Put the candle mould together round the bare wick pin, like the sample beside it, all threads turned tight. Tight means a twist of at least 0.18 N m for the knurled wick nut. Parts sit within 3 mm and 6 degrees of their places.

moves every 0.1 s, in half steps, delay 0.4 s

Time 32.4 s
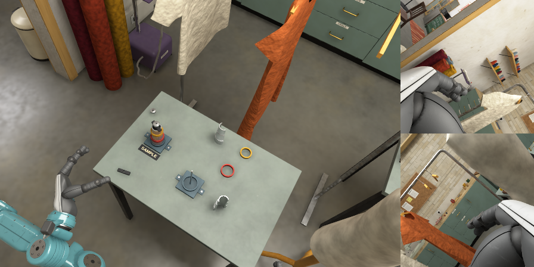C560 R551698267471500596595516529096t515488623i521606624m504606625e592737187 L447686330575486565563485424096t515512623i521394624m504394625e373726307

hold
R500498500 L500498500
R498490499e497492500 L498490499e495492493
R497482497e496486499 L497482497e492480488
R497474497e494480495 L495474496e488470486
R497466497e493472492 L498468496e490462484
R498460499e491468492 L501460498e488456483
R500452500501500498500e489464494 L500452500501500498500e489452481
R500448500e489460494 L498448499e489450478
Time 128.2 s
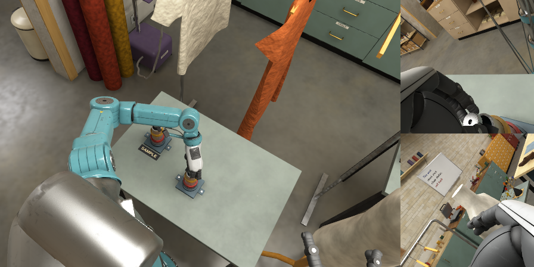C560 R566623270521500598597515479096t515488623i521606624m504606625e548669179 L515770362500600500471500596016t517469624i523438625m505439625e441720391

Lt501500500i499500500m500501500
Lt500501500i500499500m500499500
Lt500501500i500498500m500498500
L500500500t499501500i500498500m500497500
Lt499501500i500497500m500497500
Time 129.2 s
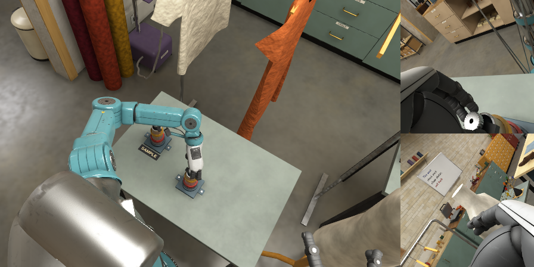C560 R566623270521500598597515479096t515488623i521606624m504606625e548669179 L515770362500600500472500596026t516474624i524433626m505434625e442720391

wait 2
L497480500500498500500t500505500i500495499m500494500
L492460504499492504500t500511500i500489499m500489500
L479464514497482510500t500512500i500488500m500488500
L468480521494472513500
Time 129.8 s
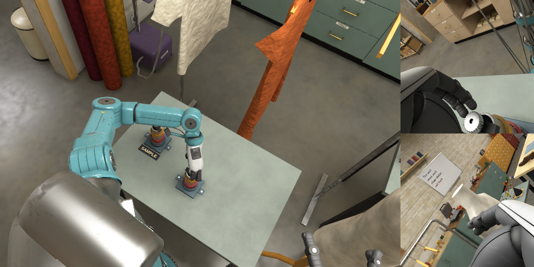C560 R566623270521500598597515479096t515488623i521606624m504606625e548669179 L515770362500600500472500596034t515478624i524428626m506429625e442720391

L467492522493468515500e459474506
L468500521492468517500
L471506520490466515500
L471508520489466514500
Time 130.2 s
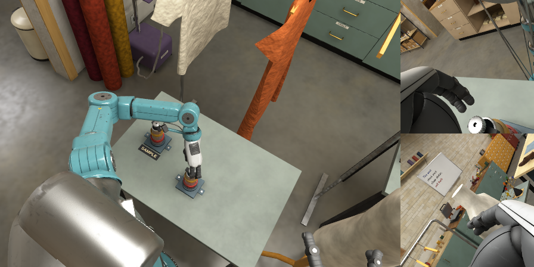C560 R566623270521500598597515479096t515488623i521606624m504606625e548669179 L511764365494600497460500592057t515489624i524417626m506417625e437714394

L471508520489468514500
L471508520489468514500
L469508519488466511500
L469508519487466510500
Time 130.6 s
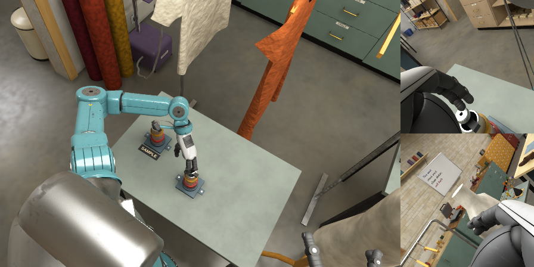C560 R566623270521500598597515479096t515488623i521606624m504606625e548669178 L504764369484598487439501579059t515490624i524416626m506416625e429710394

L467510522487468510500
L463510524487470510500
L464510522489478507500
L468510518493486505500
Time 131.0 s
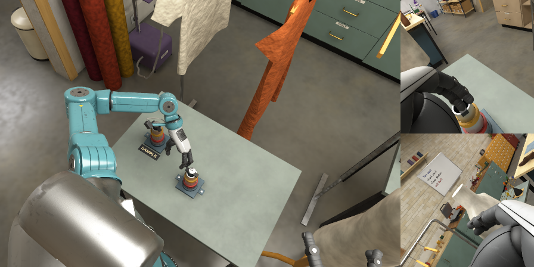C560 R566623270521500598597515479096t515488623i521606624m504606625e548669179 L497766372481595474421501561059t515491624i524416626m506416625e420710390

L481506511497494503500
L495502503499498502500
L500500500
hold
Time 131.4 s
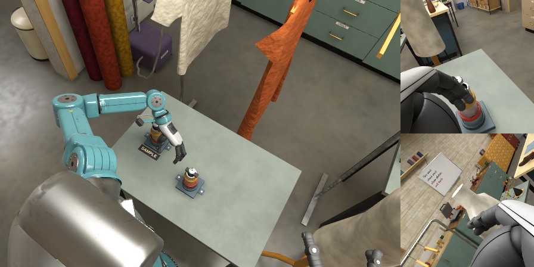C560 R566623270521500598597515479096t515488623i521606624m504606625e548669178 L490768377481591463411501546059t515491624i524416626m506416625e413712386

hold
hold
hold
hold
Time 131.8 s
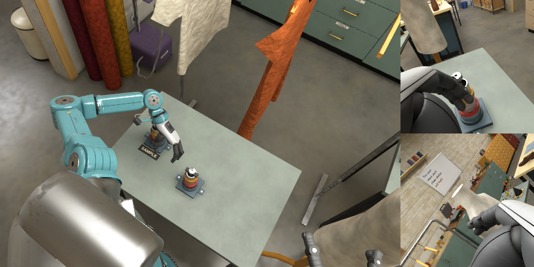C560 R566623270521500598597515479096t515488623i521606624m504606625e548669179 L489768377481591462411500546059t515491624i524416626m506416625e412712385

hold
hold
hold
hold
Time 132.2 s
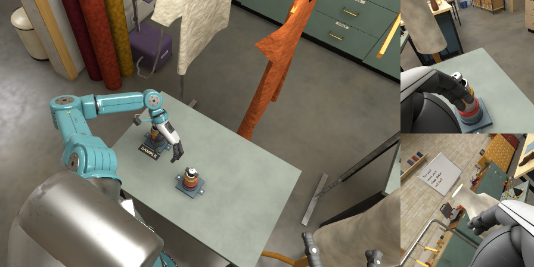C560 R566623270521500598597515479096t515488623i521606624m504606625e548669179 L489768377481591462411500546059t515491624i524416626m506416625e413712385

hold
hold
hold
hold
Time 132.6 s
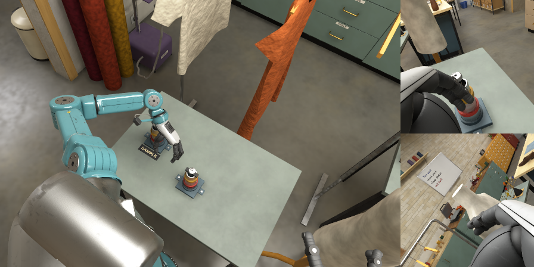C560 R566623270521500598597515479096t515488623i521606624m504606625e548669179 L489768377481591462411500546059t515491624i524416626m506416625e413712385

done
